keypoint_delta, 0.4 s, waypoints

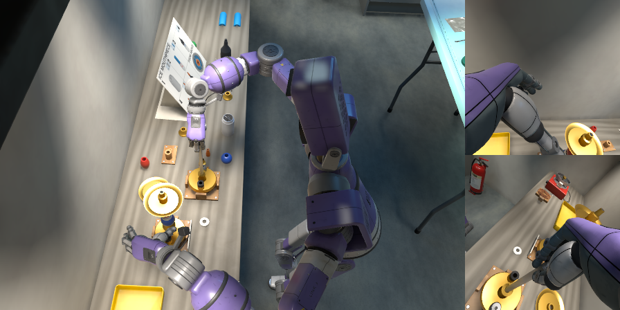R -95 1245 954, -1 100 1, -4 1 -100, 4, tips 15 34 124, 24 51 124, 6 55 125, -10 40 63. L -200 1048 514, -3 64 77, 100 0 4, 96, tips 15 12 123, 21 -106 124, 4 -106 125, -13 -107 122. Base. Camera 1522, 1 81 59, 100 -2 0

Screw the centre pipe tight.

R498500500514500489486499511t502515495i498494498m500492496r500501495 L500500500 B500500500
